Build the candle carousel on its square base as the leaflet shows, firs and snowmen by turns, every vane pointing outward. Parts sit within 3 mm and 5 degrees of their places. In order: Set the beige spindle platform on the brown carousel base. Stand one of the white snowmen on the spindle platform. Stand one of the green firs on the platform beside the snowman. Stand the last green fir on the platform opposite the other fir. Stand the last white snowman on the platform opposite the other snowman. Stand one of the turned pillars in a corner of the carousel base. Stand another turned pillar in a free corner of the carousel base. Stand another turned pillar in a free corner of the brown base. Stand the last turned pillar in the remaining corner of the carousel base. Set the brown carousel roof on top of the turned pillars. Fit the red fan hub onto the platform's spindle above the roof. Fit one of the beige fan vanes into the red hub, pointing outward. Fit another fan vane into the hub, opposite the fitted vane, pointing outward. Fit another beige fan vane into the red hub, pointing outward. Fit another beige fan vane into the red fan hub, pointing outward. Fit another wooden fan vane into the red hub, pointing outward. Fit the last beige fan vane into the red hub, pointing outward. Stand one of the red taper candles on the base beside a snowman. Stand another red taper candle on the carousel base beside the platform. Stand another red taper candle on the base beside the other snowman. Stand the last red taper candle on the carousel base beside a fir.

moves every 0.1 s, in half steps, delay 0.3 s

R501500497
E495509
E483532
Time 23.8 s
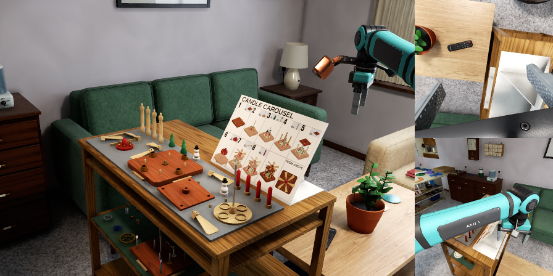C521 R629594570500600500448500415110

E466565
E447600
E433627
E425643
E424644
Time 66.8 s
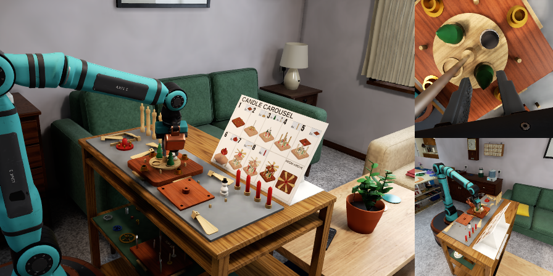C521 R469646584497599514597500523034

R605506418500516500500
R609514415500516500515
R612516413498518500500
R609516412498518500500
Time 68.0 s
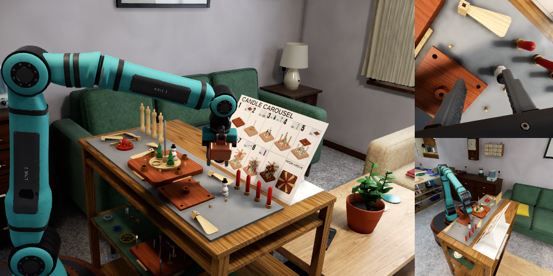C521 R514642550500599515600500500049

hold
R498502500
hold
hold
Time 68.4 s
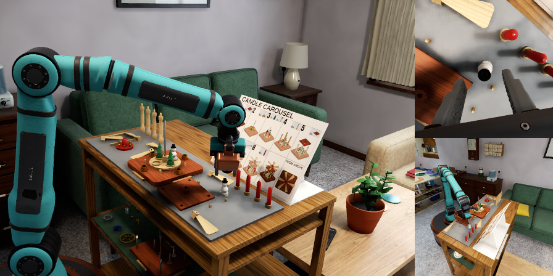C521 R519648546500599514600500497049

hold
hold
R496500502
hold
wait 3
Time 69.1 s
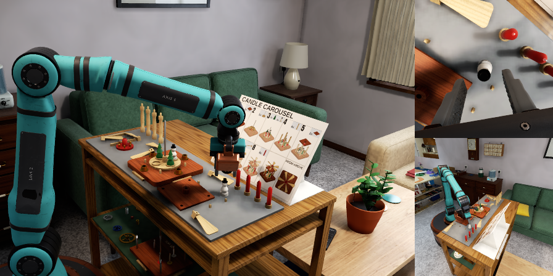C521 R519648547500599514600500497049

R498512500
R498526500500498500500
R498546500
R498558500
R496562500
R496560500
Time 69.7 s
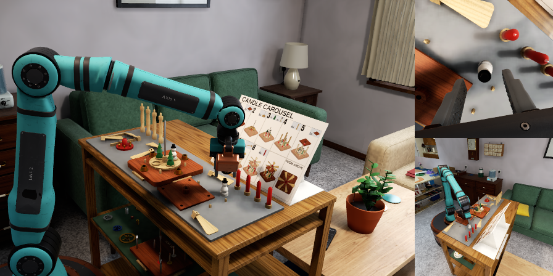C521 R519649547500599514600500497049

R496548500
R498534500
R498520500
hold
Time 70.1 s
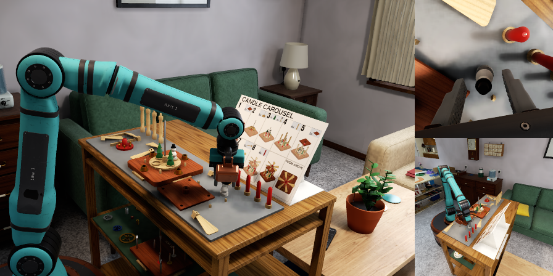C521 R519659547500599514600500498049

hold
R498500500500500500467
hold
hold
